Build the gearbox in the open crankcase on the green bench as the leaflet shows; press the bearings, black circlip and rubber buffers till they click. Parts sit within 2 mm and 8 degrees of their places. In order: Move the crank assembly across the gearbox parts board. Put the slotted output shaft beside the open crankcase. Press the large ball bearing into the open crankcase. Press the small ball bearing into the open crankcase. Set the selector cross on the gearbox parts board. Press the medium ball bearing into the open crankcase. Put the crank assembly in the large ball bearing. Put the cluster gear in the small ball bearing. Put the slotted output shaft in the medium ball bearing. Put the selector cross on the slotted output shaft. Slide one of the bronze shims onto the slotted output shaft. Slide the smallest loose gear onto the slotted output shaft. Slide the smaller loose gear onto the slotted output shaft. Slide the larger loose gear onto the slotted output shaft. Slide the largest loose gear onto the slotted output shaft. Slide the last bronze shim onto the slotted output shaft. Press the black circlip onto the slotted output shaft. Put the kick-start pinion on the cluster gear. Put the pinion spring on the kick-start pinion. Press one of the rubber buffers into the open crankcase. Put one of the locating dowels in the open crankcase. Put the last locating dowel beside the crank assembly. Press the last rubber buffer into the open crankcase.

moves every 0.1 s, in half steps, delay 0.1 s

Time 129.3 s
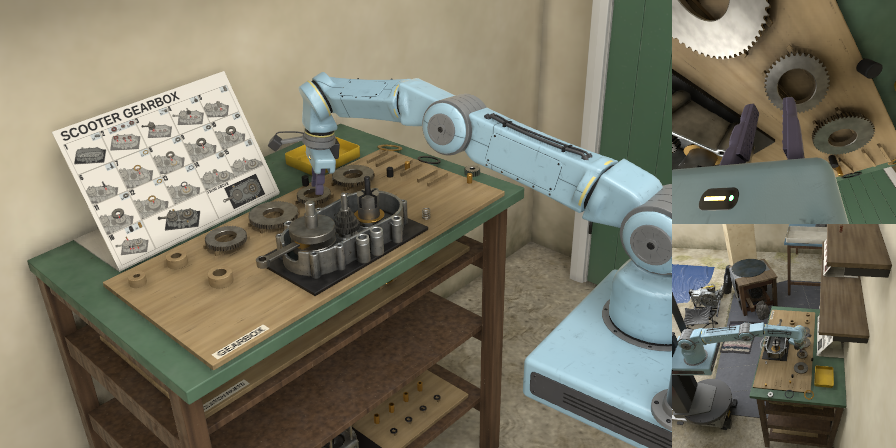C530 R474698639487599497478500598030e543644587

R499520492
R499512494
hold
hold
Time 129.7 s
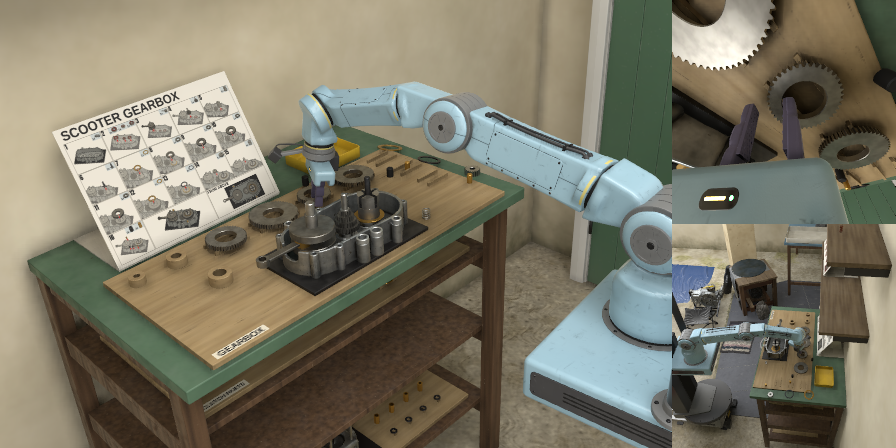C530 R473704637486599497478500598030e543643587

R500500500500500500479
hold
hold
hold
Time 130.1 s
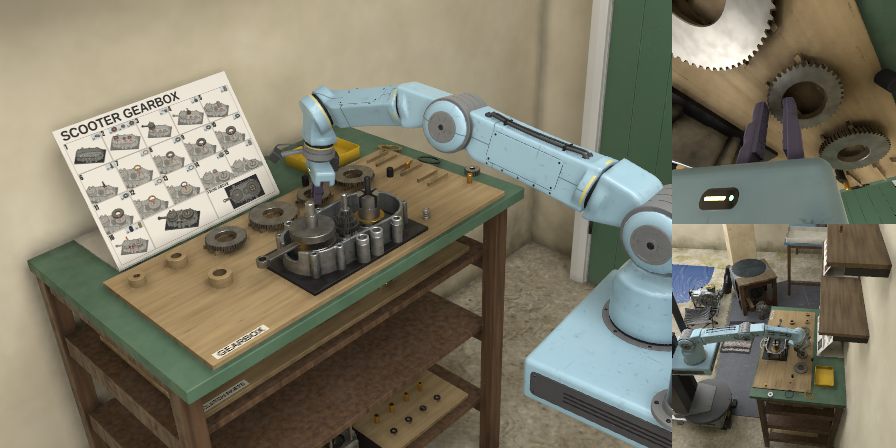C530 R473704637486599497478500598015e543643587

hold
hold
R500496498
R504476496
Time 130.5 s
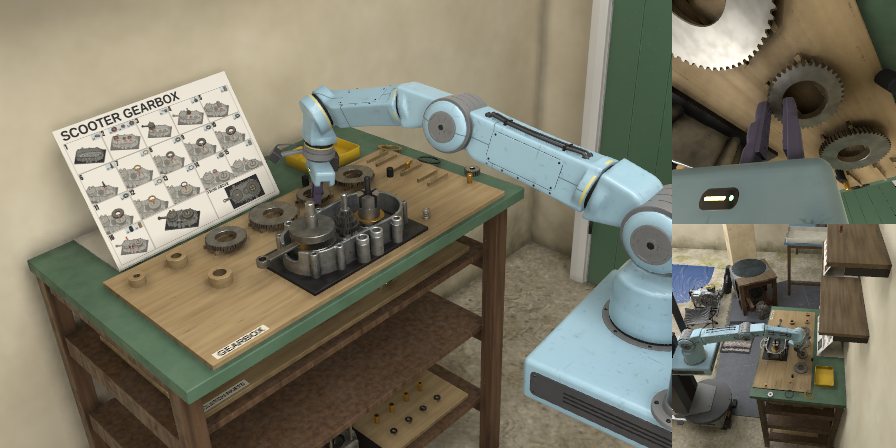C530 R474704637486599497478500598015e543643587

R505450492
R513422483e520430494
R520406472
R529396465
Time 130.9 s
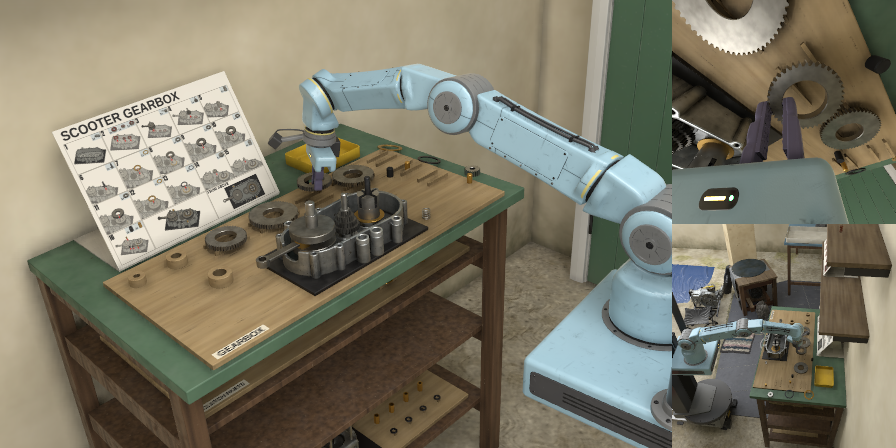C530 R475695635486599497478500598015e546634586

R533402459500500498500
R540416448
R547430436
R554456427
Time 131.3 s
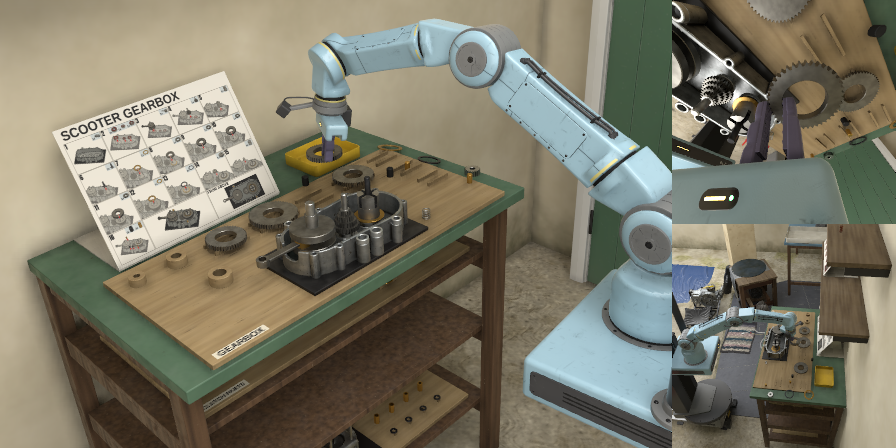C530 R483672624486599497478500598015e554610580

R558484425e557418461
R558502425e553432463
R560510423
R550516433500500498500
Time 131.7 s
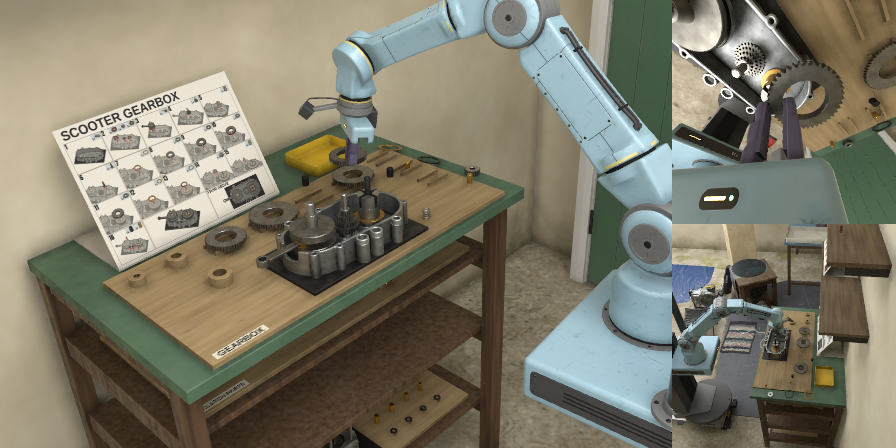C530 R496670607486599497479500598015e567591570

R538520453
R522530472
R509540489
R502542498
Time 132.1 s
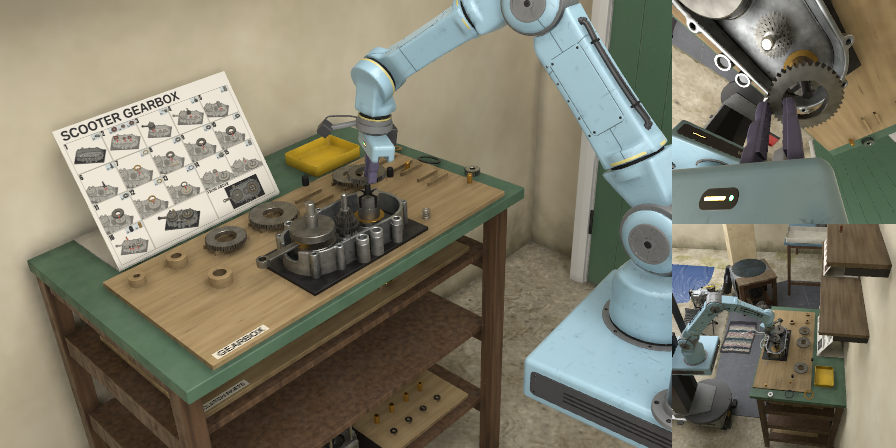C530 R503675598487599497479500598015e572584564

R500538500
R500520500
R500508500
R500500500
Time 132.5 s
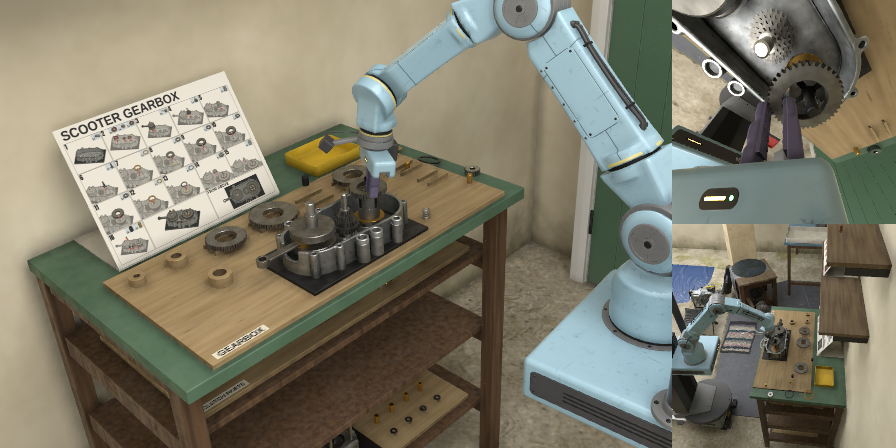C530 R503682598487599497479500598015e570587566

hold
hold
R500500502
R501504506500500502500
R501506508
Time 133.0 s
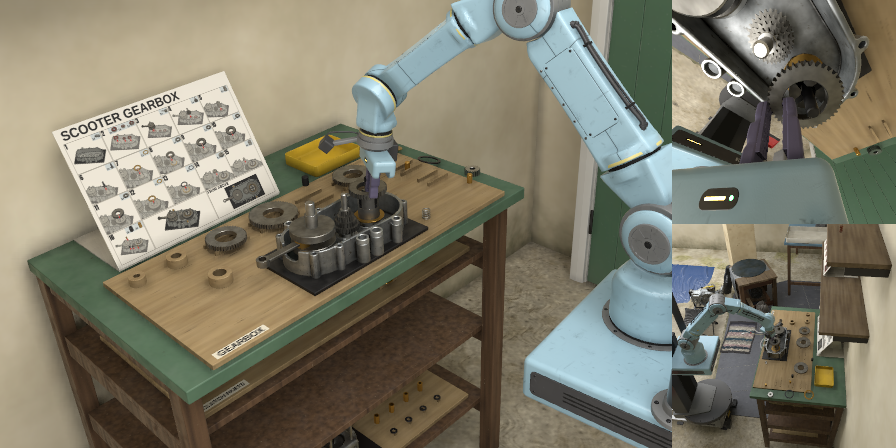C530 R503682598487599497479500598015e570587566

R501508508500500502500
R498508504502500502500
R500508502502500502500
R500508500
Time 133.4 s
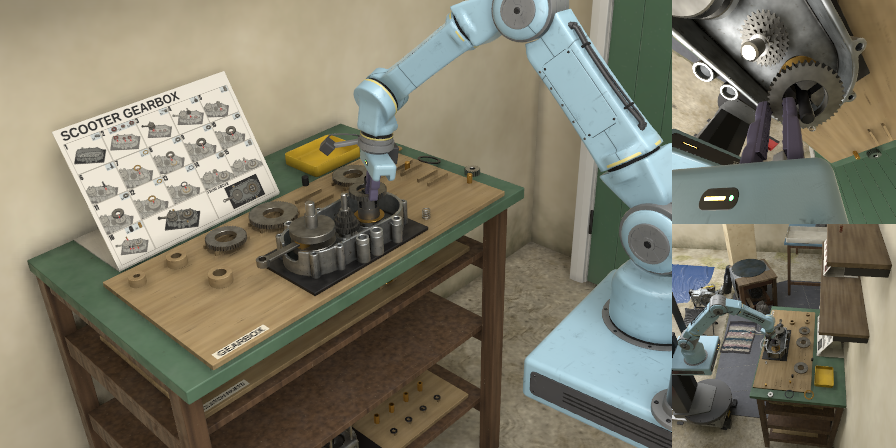C530 R503684600486599498479499598015e570588567

R500508502
R500506500
hold
hold
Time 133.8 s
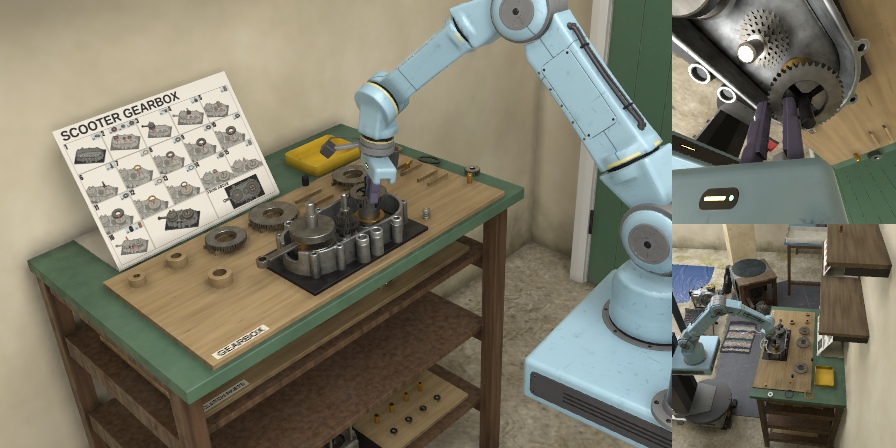C530 R503686600485599498479499598015e569588568

R500502500500500500514
R500502500500500500508
hold
hold
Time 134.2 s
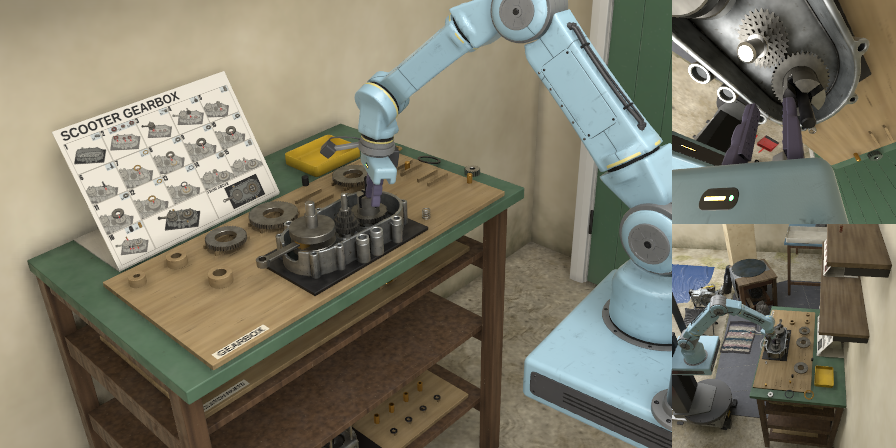C530 R503686600485599498479499598027e569588568

hold
R500488498
R500468496
R498448496e519482490
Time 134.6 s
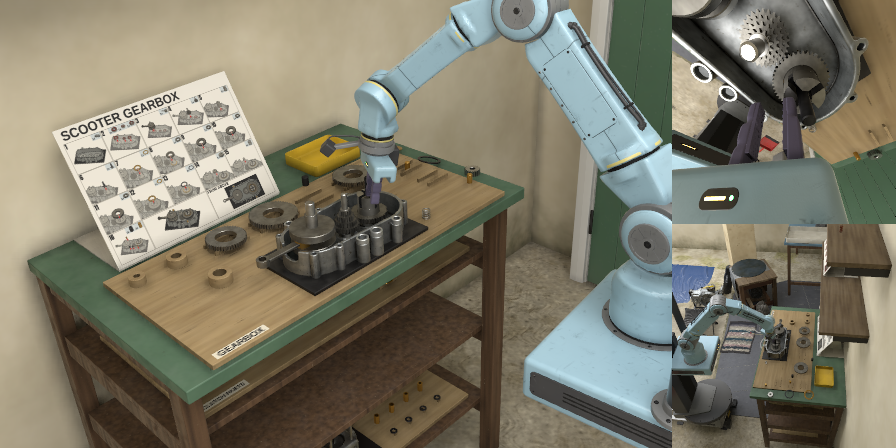C530 R503685600486599498479499598023e569588567

R496440498498500500512
R476442500498504504500
R448448498501506508500
R422454499501506512500
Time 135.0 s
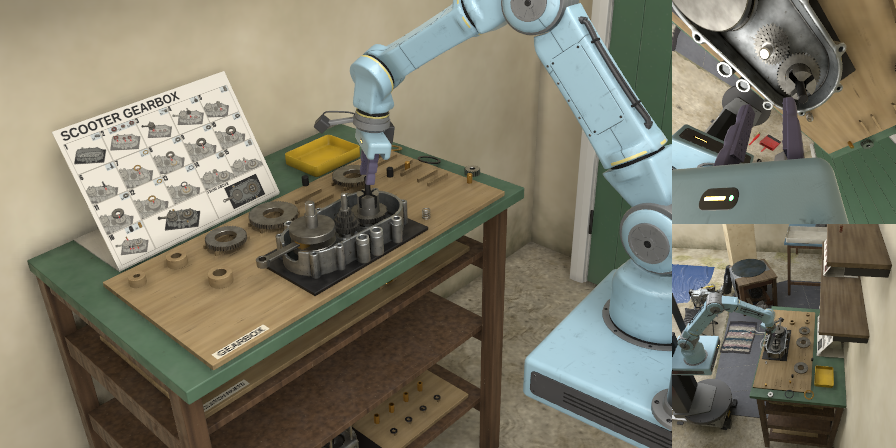C530 R499671599483599498480499598035e572584565

R408458500499508514500
R398464499499510514500
R391474497499510516500
R387486498500510518500
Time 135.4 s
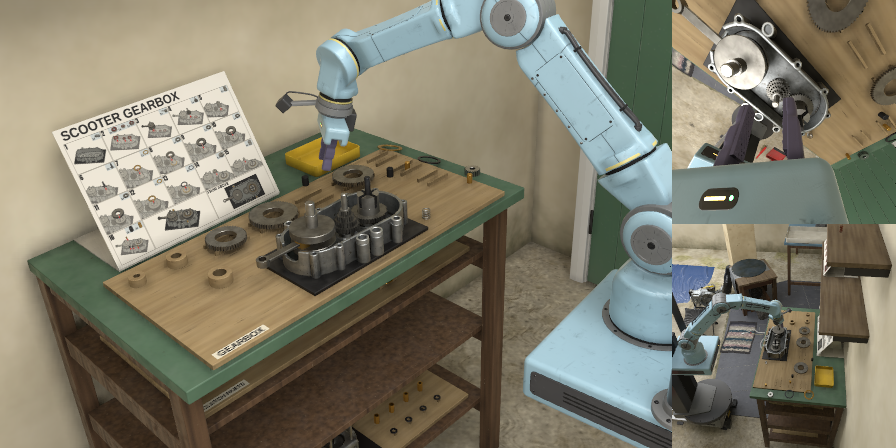C530 R479663599473596499487497599035e564589564

R390496499498510518500
R394516499497510516500
R396536501497510516500
R406556500499508516500
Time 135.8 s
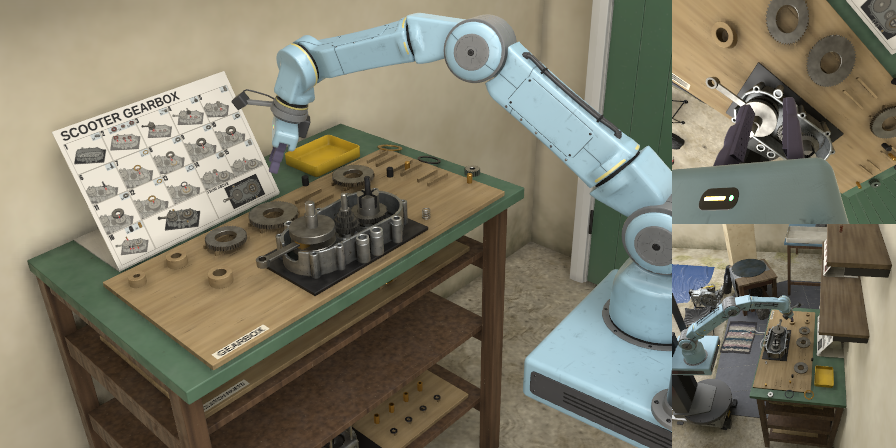C530 R455664599462593500495498600035e550602565

R418572501499508516500
R432586500499508514500
R442594501499506512500e463580513
R450590502499504512500
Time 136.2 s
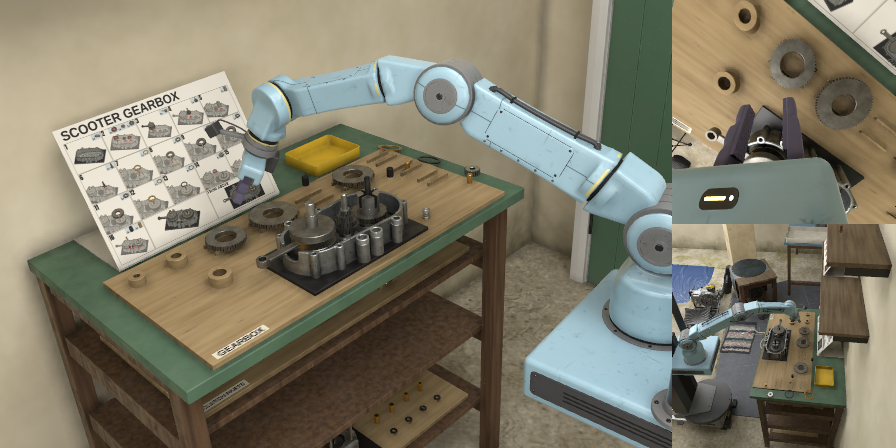C530 R438680598453588502501499600035e537620566

R460580503499504510500
R470560501499504508500
R480542500
R490522501
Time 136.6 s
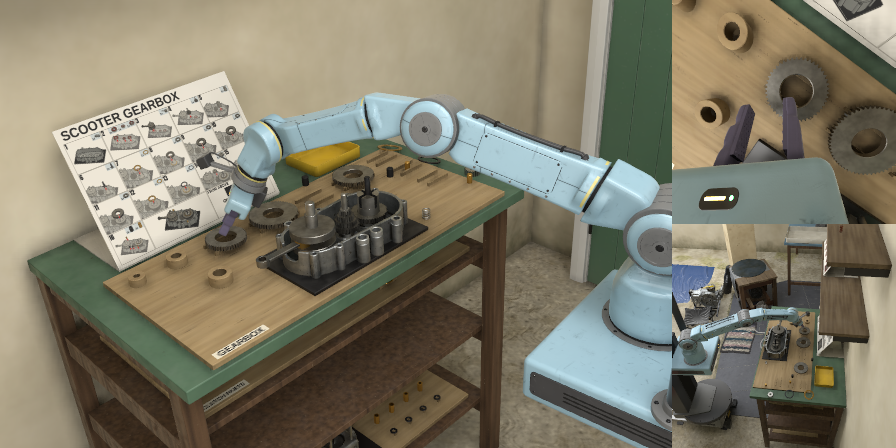C530 R430695598448585502504500600035e531635567

R496508500
hold
hold
R498518496498502502500
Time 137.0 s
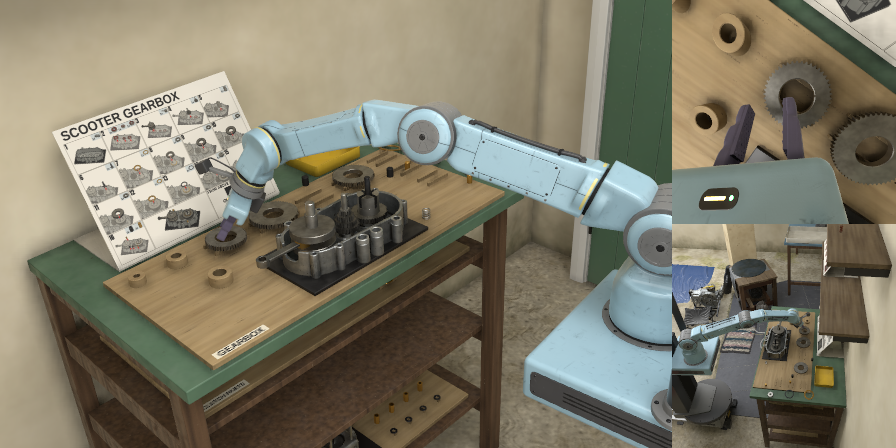C530 R429697598447585502504500600035e530638567

R495534492
R493536491
R493526491
R497514494
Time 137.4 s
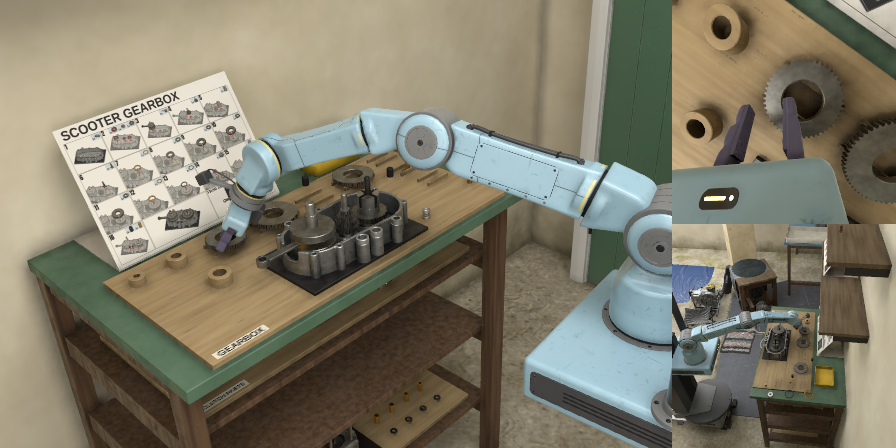C530 R428703597447584502505501600035e529641567

hold
hold
hold
R500500500500500500478
hold
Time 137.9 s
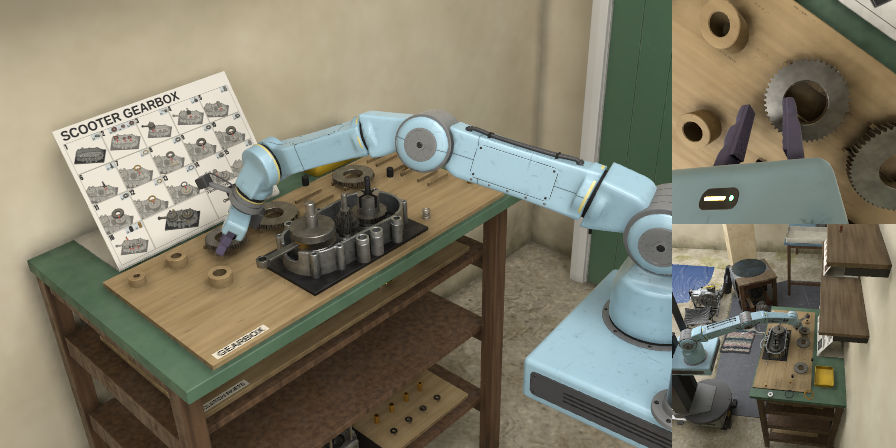C530 R427704596447584502505501600035e529641567

hold
hold
hold
hold
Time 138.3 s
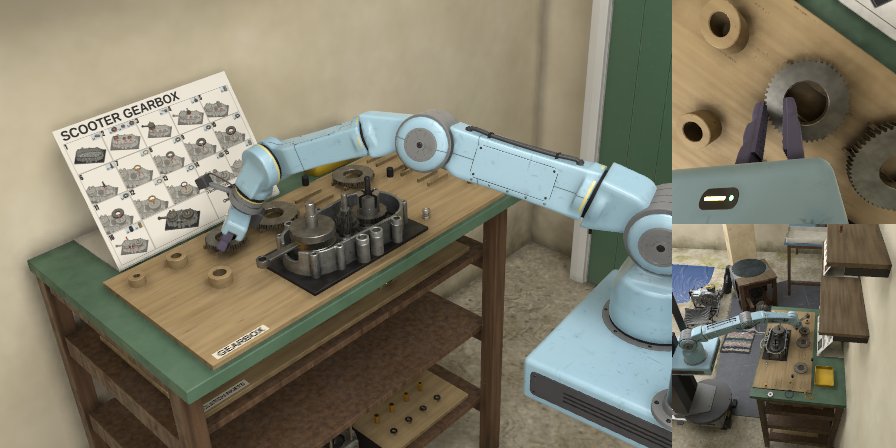C530 R427704596446584502505501600018e529642567

R502492502500500500493
R508476503500500500504
R523460510500498500500
R544452522500496500500
R565448531500494500500
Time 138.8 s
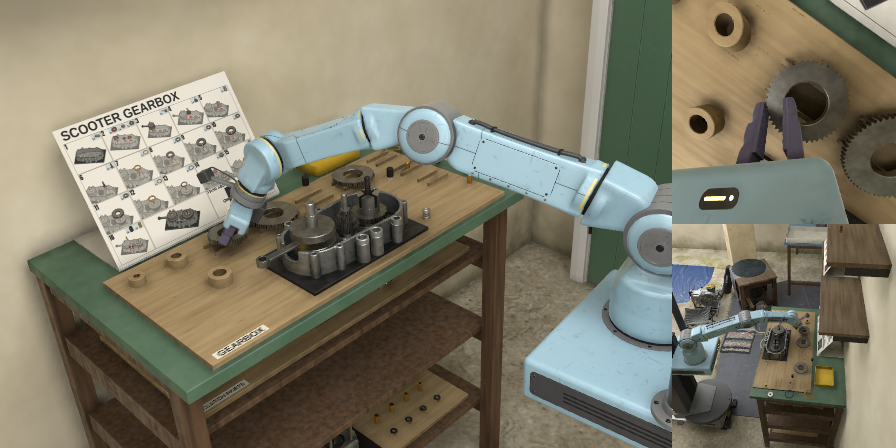C530 R430700597447585502504501600017e531636568

R581444535502494500500
R588450539502494500500
R592458540500492498500e578434543
R594468544500492498500
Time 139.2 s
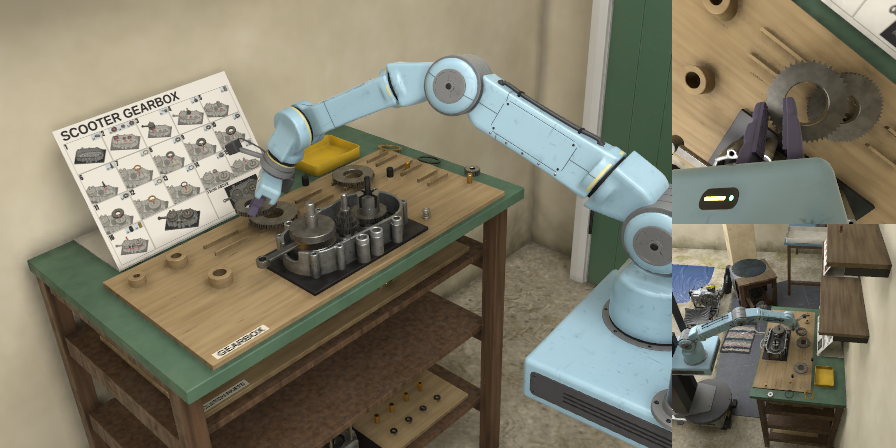C530 R444690604446584500501500600017e545618575

R596476546500494500500
R598486546500492500500
R600492548500492500500
R596498546500492500500
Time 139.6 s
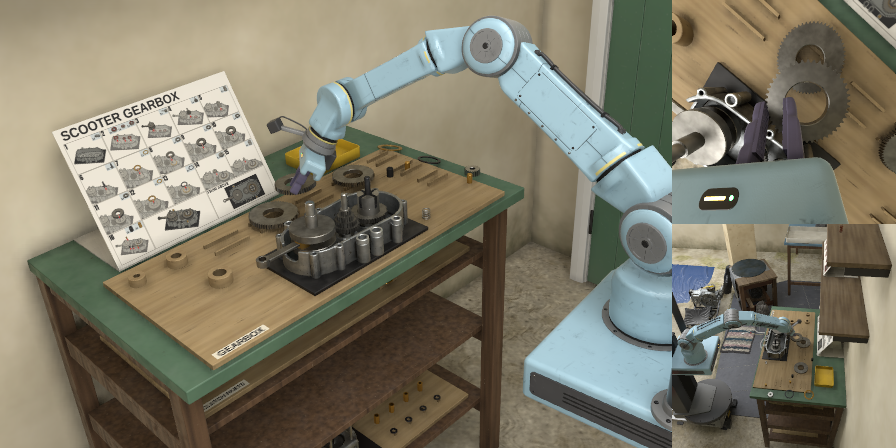C530 R468684615447585497494500600017e562607584

R596500544500492498500e579486537
R598500546500492498500
R600498548500494500500
R598502548500494500500
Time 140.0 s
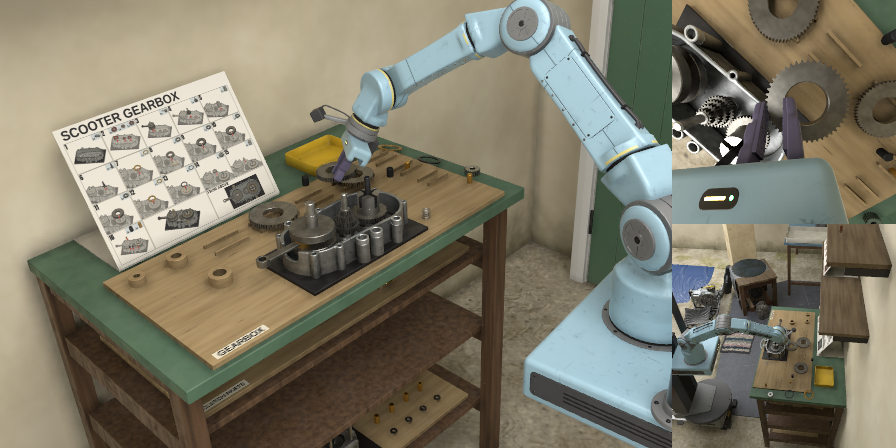C530 R489684624448585493488500599017e580604592

R596512546500492500500
R588532543500492500500
R577554536500492500500e558532541
R554570525500494500500
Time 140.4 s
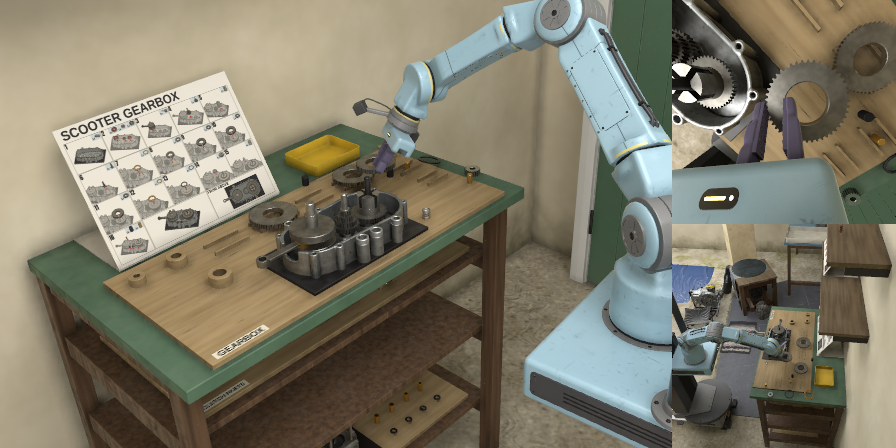C530 R510687634448585490483501598017e595604598

R529576516500496500500
R508566505
R502546502
R502524500
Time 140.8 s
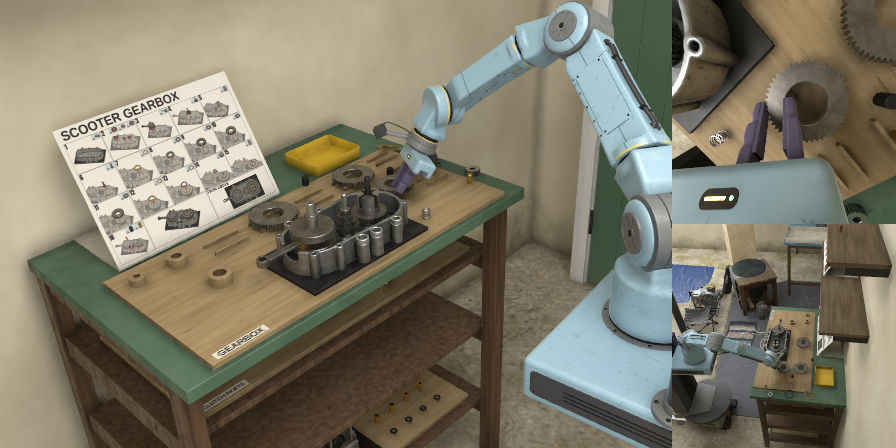C530 R518702638448585488479501598017e600613606

R500510500
R500504500500500500500
hold
hold
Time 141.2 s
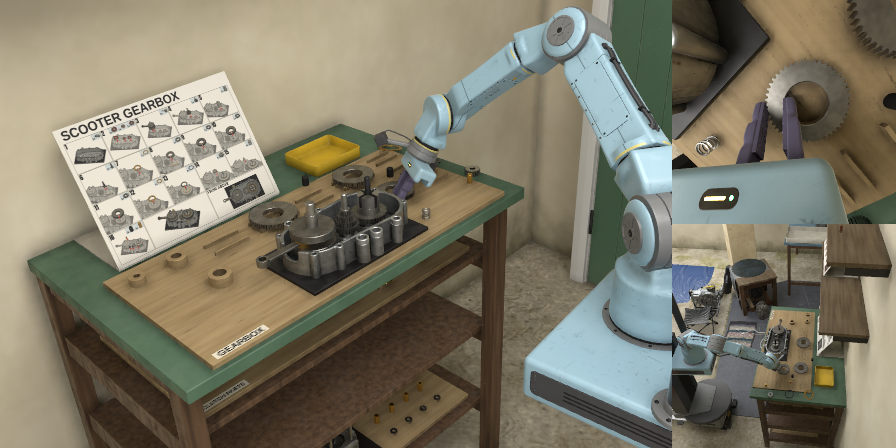C530 R518706638448585489479500598017e600615607

hold
R500502500500500500514
R500502500500500500512
hold
hold
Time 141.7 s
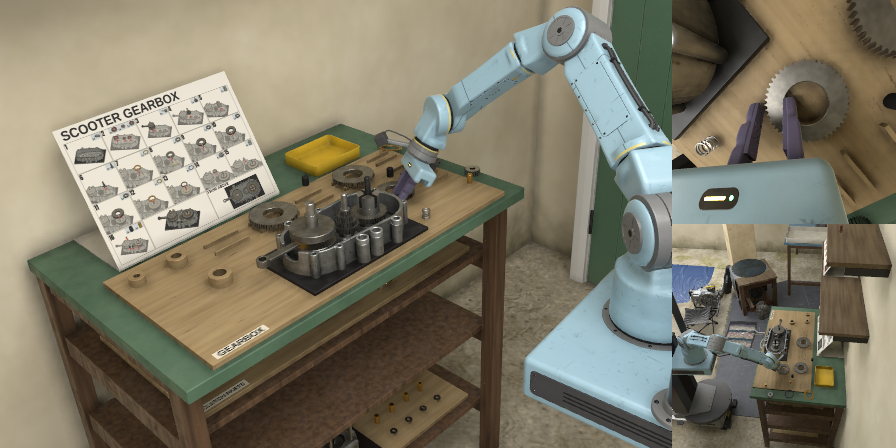C530 R518706638448584489479500598029e600615607

R500500498
R500488496502498496500
R501478494503496494500
R502478498507492485500
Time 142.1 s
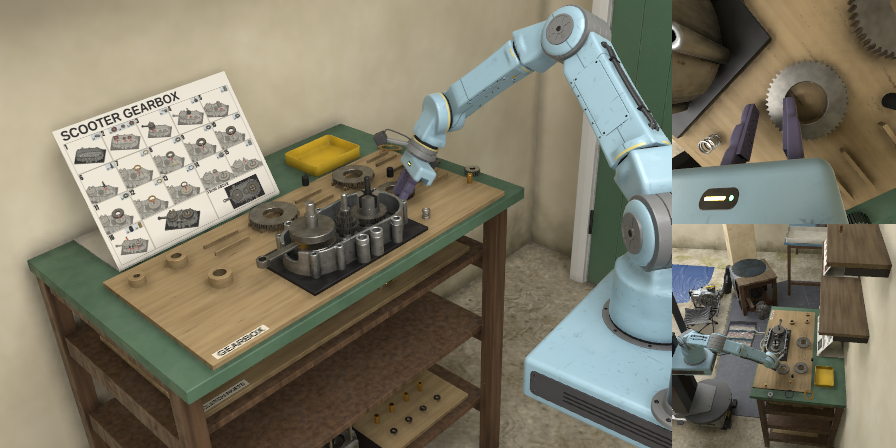C530 R518705637449586489478500598029e600614606

R502486504510490475505
R500490504513486469500
R502492504513486467500
R503494506513486465500e441492471
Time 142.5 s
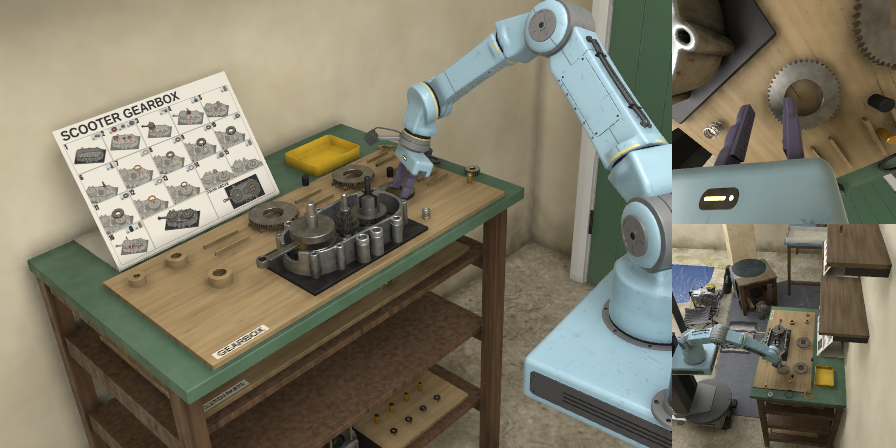C530 R519702638467594492469497595034e590608600

R501496506511484465500
R503498506509484469500
R502498504508488473500
R502498504506492479500
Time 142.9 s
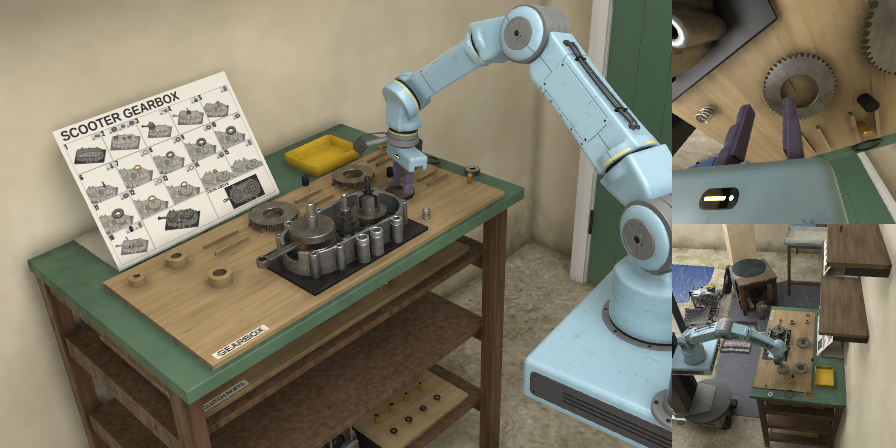C530 R519701639491600497458498591034e578608595

R500500502505494486500
hold
hold
hold
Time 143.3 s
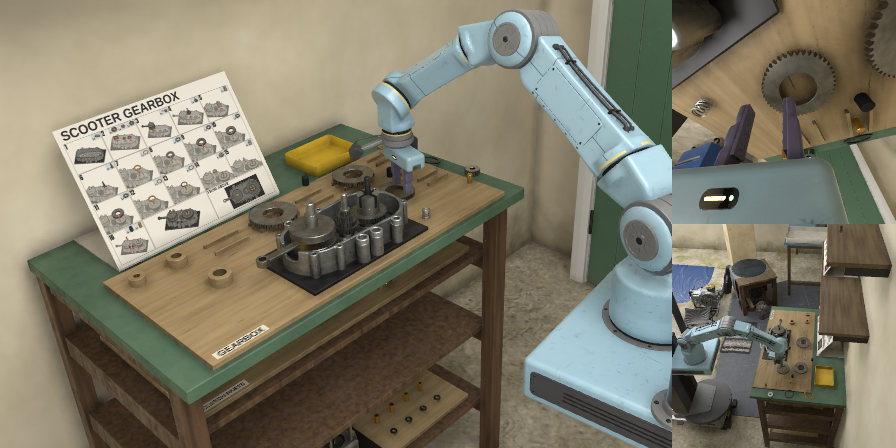C530 R519701640500600500455500589034e573609593

R502516500
R506530499500498500500
R506530497
R503520494
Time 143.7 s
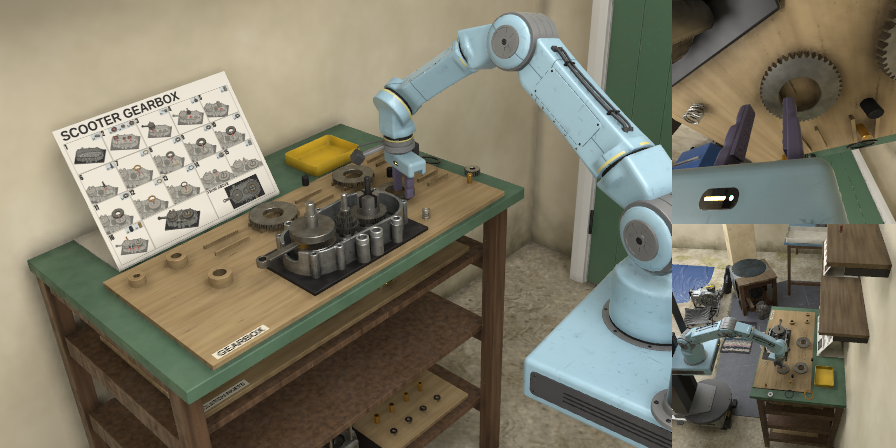C530 R520705640500600500454500589034e573610594

R501512494
hold
hold
R500500500500500498478
hold
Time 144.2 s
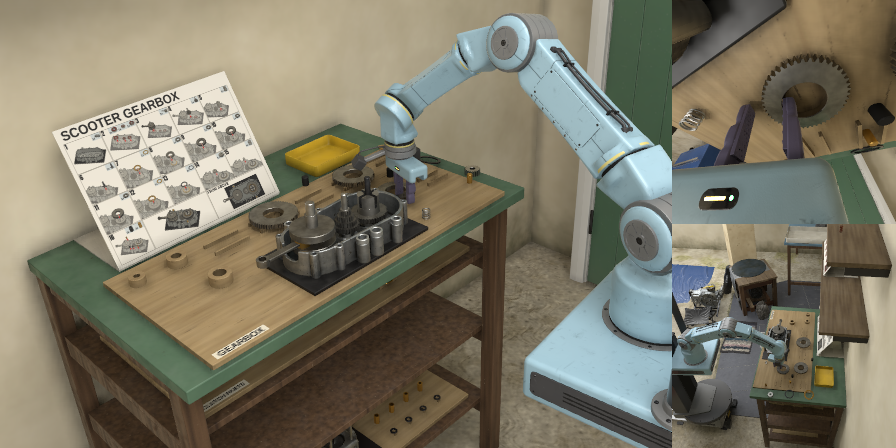C530 R520707639500600500454500589034e573611594

hold
hold
hold
hold
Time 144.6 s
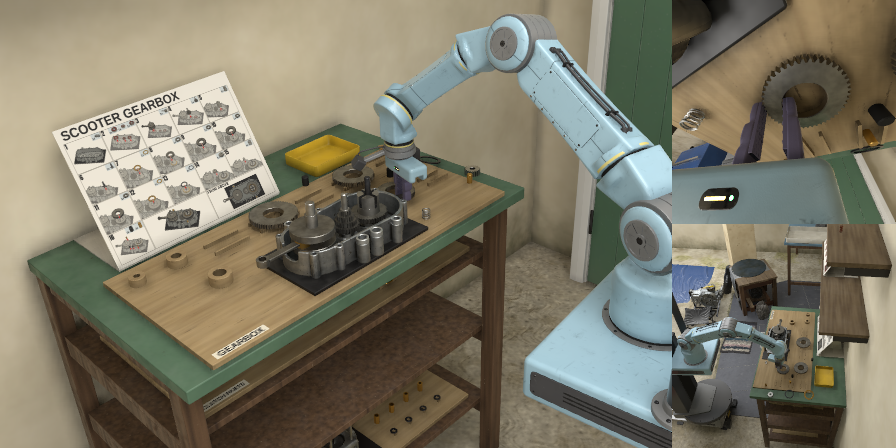C530 R520707639500600500454500589020e572611594

R500496500
R500478498500498500490
R497454494500496502500
R495426484500492502500
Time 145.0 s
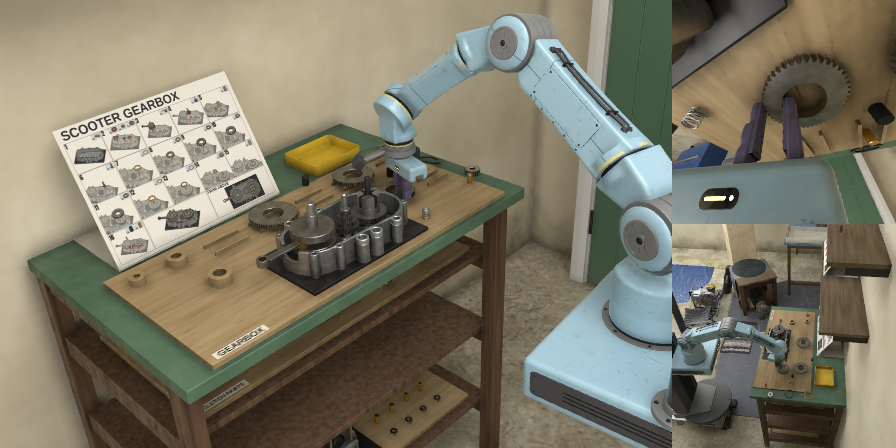C530 R520705638501600500453501588020e573610593

R494408476500486500500
R491398471500482500500e517450466
R489400467500482498500e517454466
R486408459500480498500
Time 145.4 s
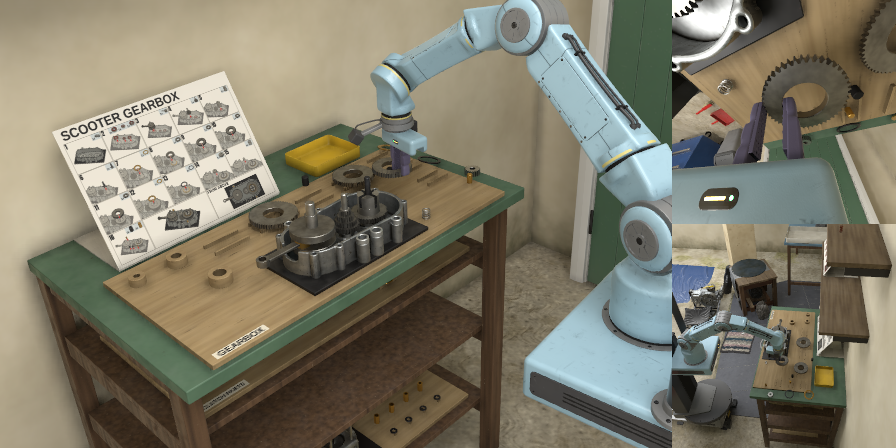C530 R519687634500600499445500584020e576600587

R481418443502476500500
R476444426502472500500
R472474412500468500500
R470498410500470500500
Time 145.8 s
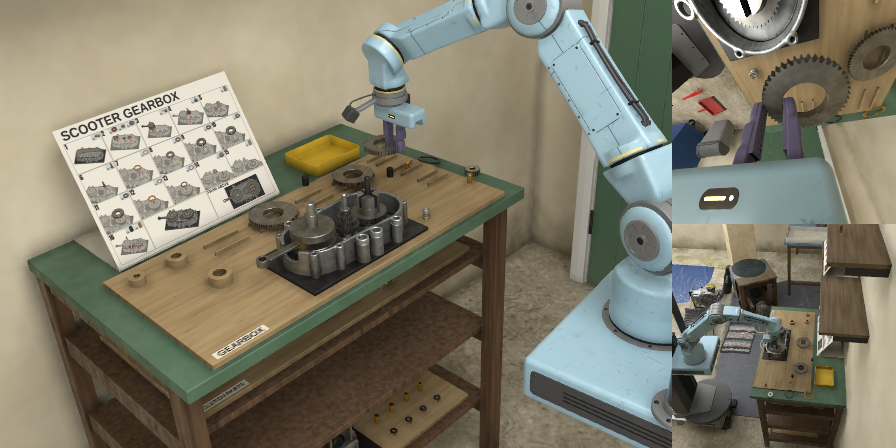C530 R515670622501600500431500572020e578590578

R473510418500474500500
R478518436500478500500
R486524457500484500500
R494534478e493510509
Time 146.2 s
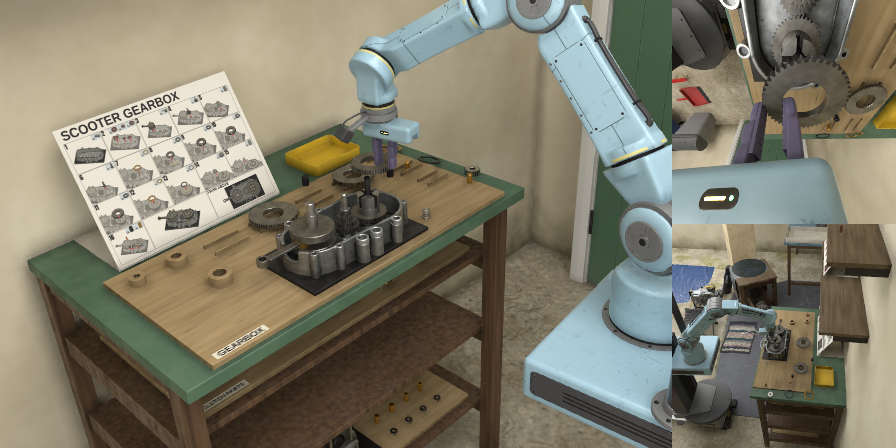C530 R510671605501600500419501558020e576587571

R497542492
R500540500500500500500
R500528500
R500514500
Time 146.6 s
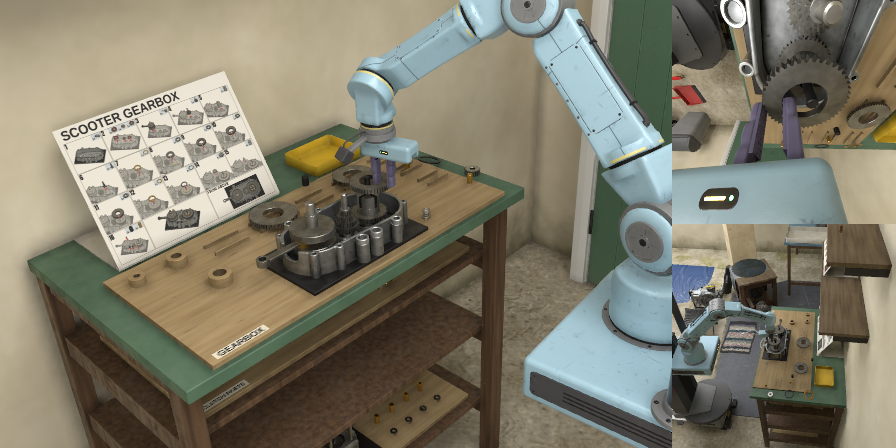C530 R508680601501600500416501554020e574589573

hold
R500498500
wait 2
R496502502
R494504504
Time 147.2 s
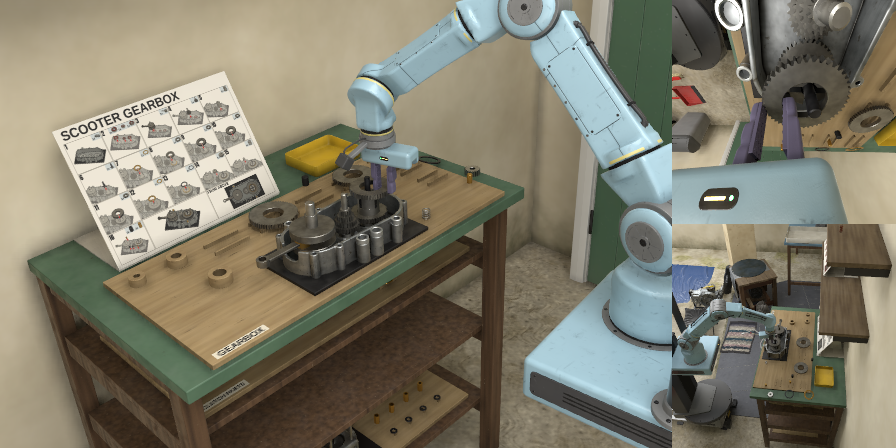C530 R508682601501600500416501554020e573590573

R494506504
R494506503
R496508502
R498508500
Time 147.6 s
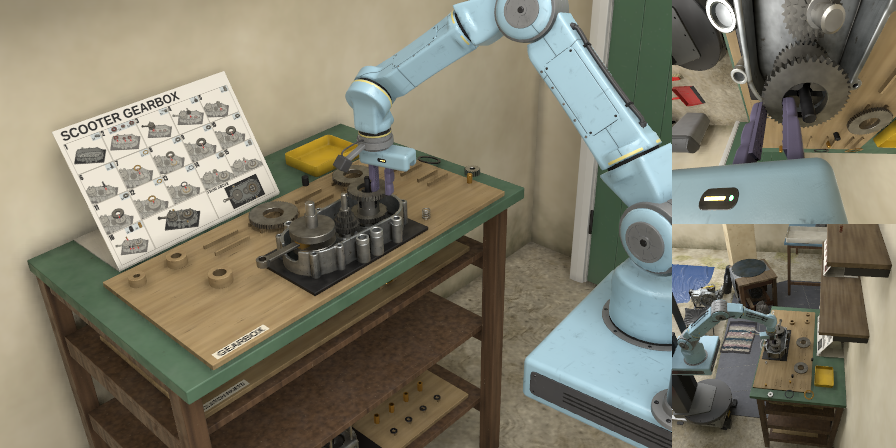C530 R507684602501600500416501554020e572591574

R500508500
R500508500
hold
hold
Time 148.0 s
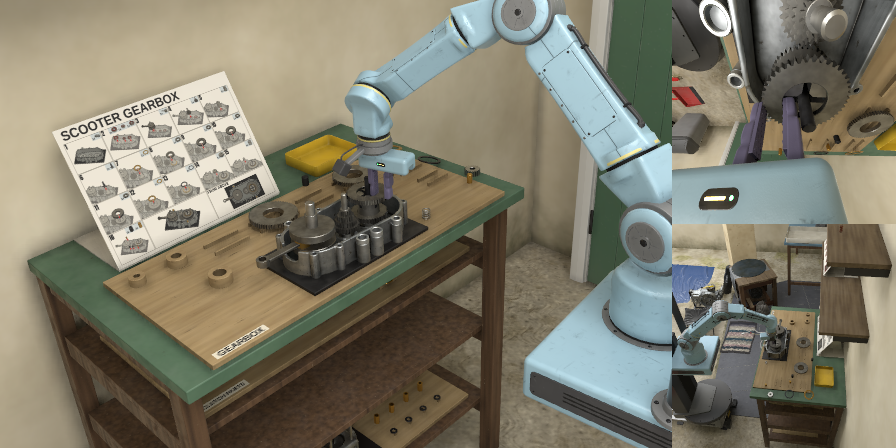C530 R507686602501600500416501554020e571592575

R502502500500500500514
R502502500500500500508
hold
hold
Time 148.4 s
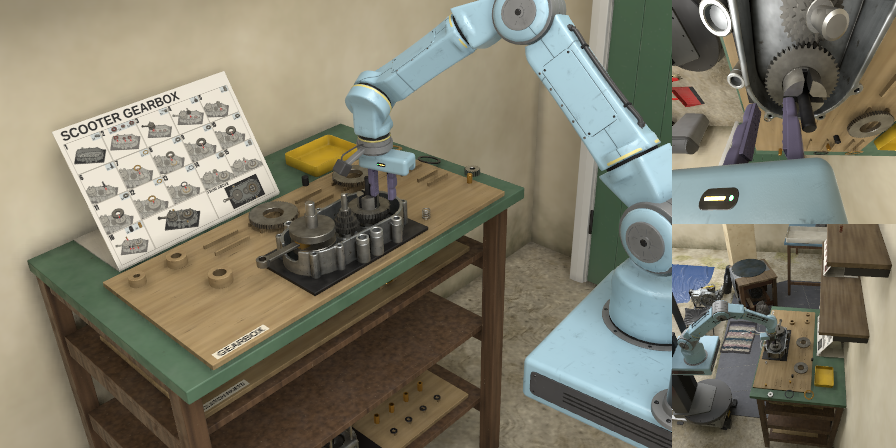C530 R507686602501600500416501554028e571592575

R500500500
R500484500
R502464498
R504448498
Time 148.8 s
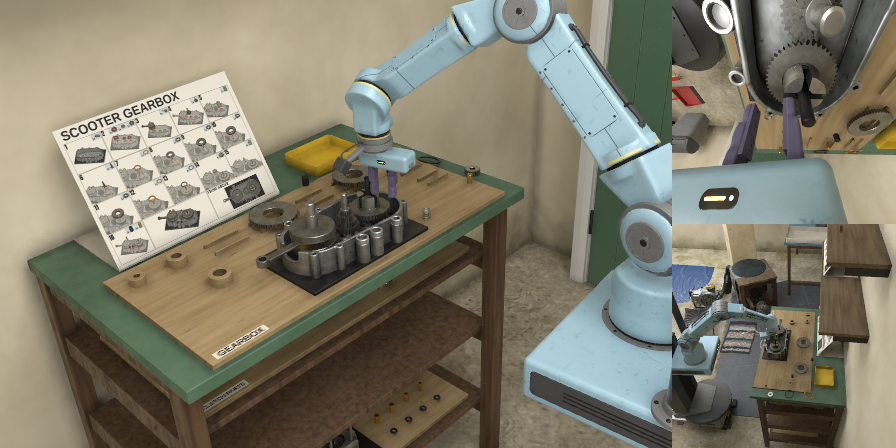C530 R507684602501600500416501554028e571592575

R500444504500498500510
R496454524502494500500
R494466547504490500500
R490470573504484500500
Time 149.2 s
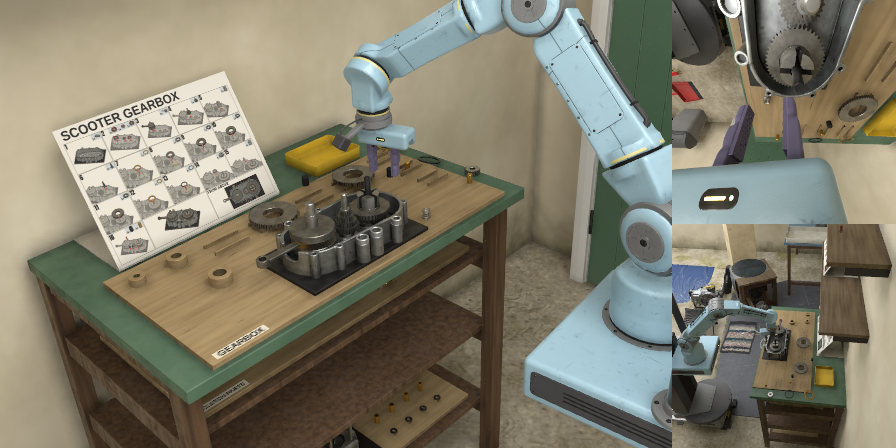C530 R507674604501600501415501552036e574588572

R488472591506480499500e493534541
R487478604506478499500
R487488604506476499500
R487504606508476499500
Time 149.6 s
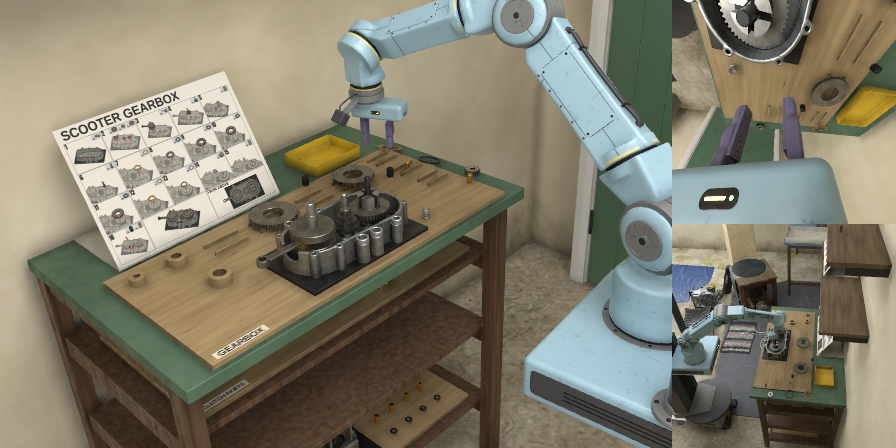C530 R505668623501600504408499539038e572595580

R487522604508476499500
R488544593508478499500
R489566585506478497500
R490582571506480497500
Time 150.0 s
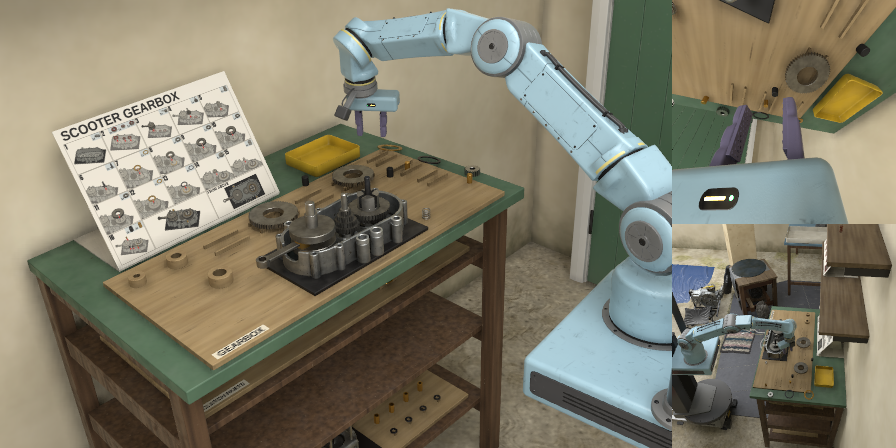C530 R502672645501600509402499522038e565611589

R491588557506484499500
R492584547506488499500
R493572537504490500500
R494554525504492500500
